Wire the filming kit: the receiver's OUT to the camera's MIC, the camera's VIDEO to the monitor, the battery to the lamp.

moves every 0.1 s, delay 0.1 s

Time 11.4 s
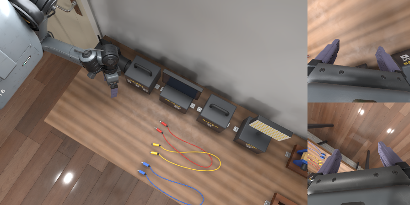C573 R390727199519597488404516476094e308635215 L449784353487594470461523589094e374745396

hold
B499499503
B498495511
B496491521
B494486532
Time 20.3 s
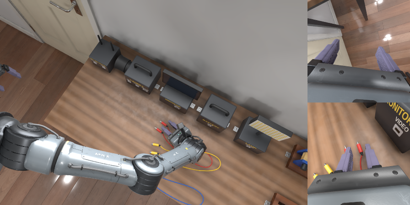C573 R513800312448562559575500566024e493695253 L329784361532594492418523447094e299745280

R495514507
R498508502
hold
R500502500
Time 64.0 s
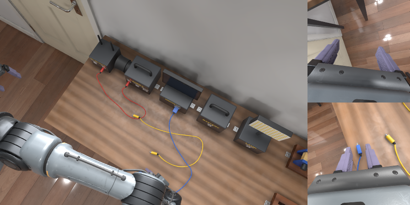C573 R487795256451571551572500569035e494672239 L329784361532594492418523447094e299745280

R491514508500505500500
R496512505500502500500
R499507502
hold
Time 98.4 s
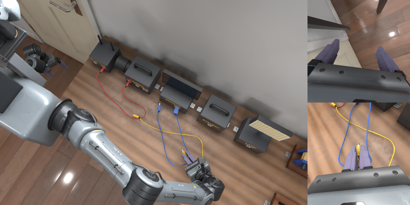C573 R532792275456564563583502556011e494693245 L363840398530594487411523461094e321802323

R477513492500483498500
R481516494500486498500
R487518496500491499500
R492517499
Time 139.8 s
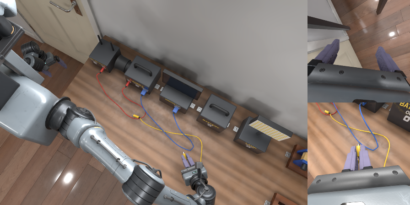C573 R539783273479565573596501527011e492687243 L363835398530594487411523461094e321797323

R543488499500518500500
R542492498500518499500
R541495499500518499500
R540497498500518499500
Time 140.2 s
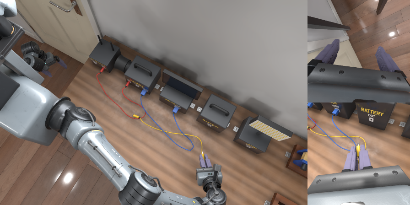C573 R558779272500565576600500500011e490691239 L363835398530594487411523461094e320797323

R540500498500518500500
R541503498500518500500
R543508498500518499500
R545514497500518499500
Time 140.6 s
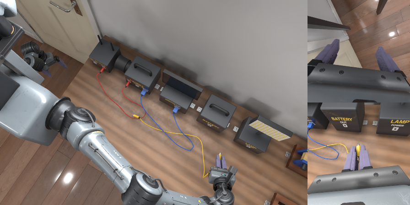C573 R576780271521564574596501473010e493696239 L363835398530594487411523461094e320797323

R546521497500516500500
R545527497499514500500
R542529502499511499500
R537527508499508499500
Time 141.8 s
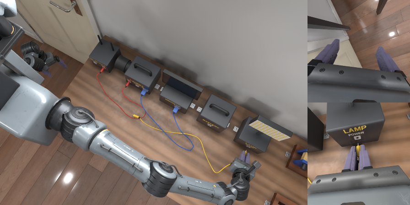C573 R604794276539564566586500449010e505719250 L363835398530594487411523461094e320797323

R503500505
R503500504499500500500
R502500504
R502499503
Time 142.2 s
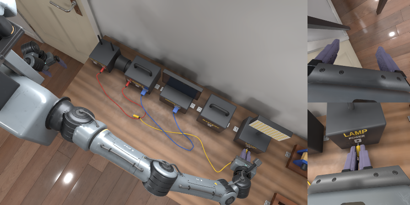C573 R605794278539564566586500449010e505719250 L363835398530594487411523461094e320797323

R502500503
R501500503
R501500503
R501500502
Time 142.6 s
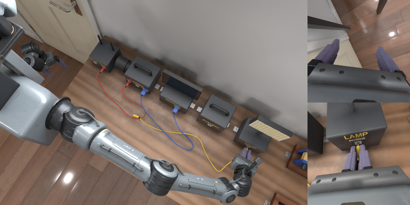C573 R606794280539564566586500449010e505719251 L363835398530594487411523461094e320797323

R501500503
R502500504
R503500505
R503499506
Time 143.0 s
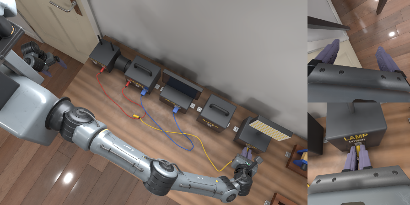C573 R607794280539565566586500450010e506719251 L363835398530594487411523461094e320797323

R503499506501500500500
hold
hold
R503499506
R504499508
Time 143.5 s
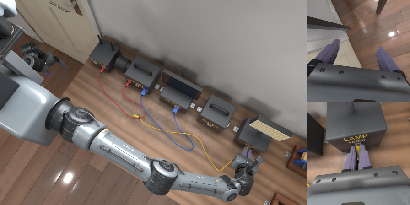C573 R607794280538565566586500450010e506719251 L363835398530594487411523461094e320797323

R505499509
R506498510
R506498512
R507498513
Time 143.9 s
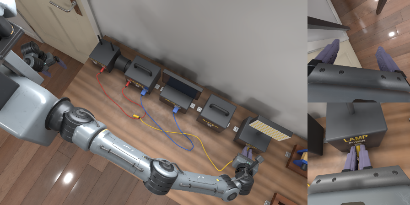C573 R607794281538566565586500450010e506719252 L362835397530595487411523461094e320797323

R507497514
R508497514
hold
hold
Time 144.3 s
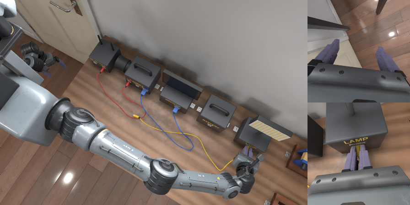C573 R608794282537566565586501450010e506719252 L362835397530595487411523461094e320797323

R505498510
R503499507
R502499504
R500500502
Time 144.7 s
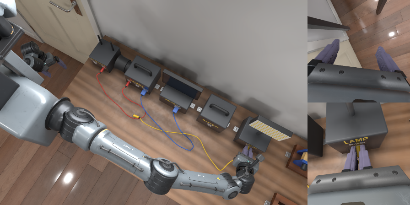C573 R608794282538566565586500449010e506719252 L363835398530594487411523460094e321797323

hold
hold
hold
R499500501
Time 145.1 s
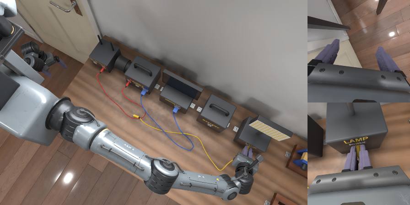C573 R607794282539565566586500449010e506719252 L363835398530594487411523460094e321797323

R499501499
hold
R498501499
hold
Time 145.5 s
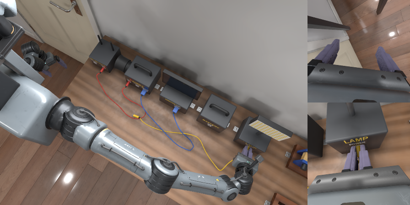C573 R607794282539564566586500449010e506720252 L363835398530594487411523460094e321797323

hold
hold
R498501498499500501515
hold
hold
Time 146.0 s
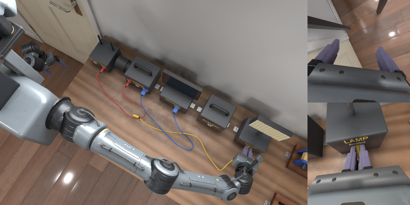C573 R607794282539564566586500449013e506719252 L363835398530594487411523461094e320797323

R499501498500499500500
R500500500
R500499501500500500500
hold
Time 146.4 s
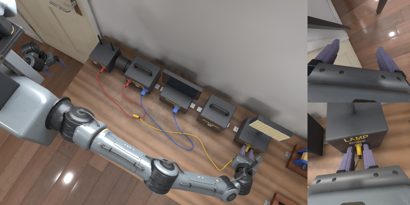C573 R607794281538564566586500450025e506720252 L363835398530594487411523461094e320797323

hold
hold
hold
R496491491
R490482483
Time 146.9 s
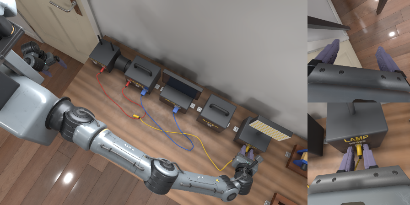C573 R606793280538564566586500450025e505718251 L363835398530594487411523461094e321797323

R482479484
R474482494500500500508
R465487506501498500500e478462483
R457491516501496500500e478463485
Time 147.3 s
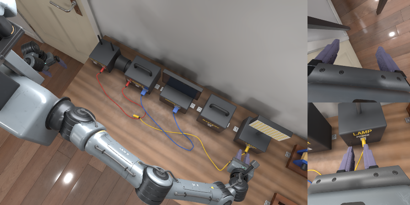C573 R595785277538564566587500450025e498703243 L363835398530594487411523461094e321797323

R453493521500493500500e480466490
R451495522500490500500
R450496523501487501500
R450497522501484501500
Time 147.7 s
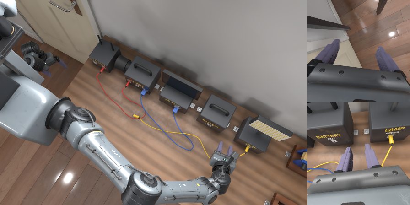C573 R574782287529564571593500462033e490689240 L363835398530594487411523461094e320797323

R453498521500482500500
R455499520500481500500
R458500518501481501500
R460500516501482501500
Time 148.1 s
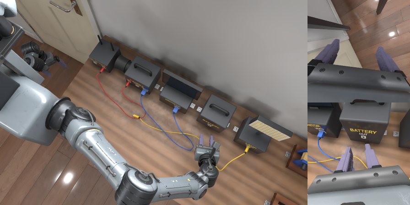C573 R554782295509564577599500489033e488683242 L363835398530595487411523461094e320797323

R461500516500481500500
R462501515500481500500
R463501514500482501500
R464502514500482501500
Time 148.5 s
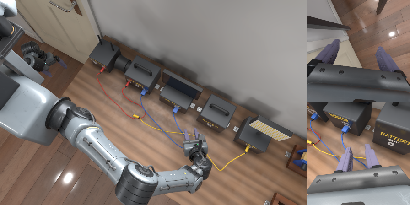C573 R537782302487564576599500517033e489678246 L363835398530595487411523461094e320797323

R464503514500482501500
R465503513501482500500
R466504512501482500500
R467505512500482501500
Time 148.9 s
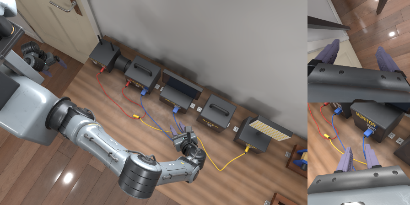C573 R521783308467563570590500543033e492675253 L363835398530595487411523461094e320797323

R468507511500482501500
R469507511500482500500
R469508510500482500500
R471509509500482500500
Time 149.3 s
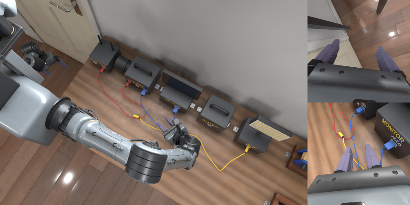C573 R507787313449563558575500566033e497673263 L363835398530595487411523461094e320797323

R472511509500482500500
R473512508500482500500
R473512508500482500500
R474511508500482500500
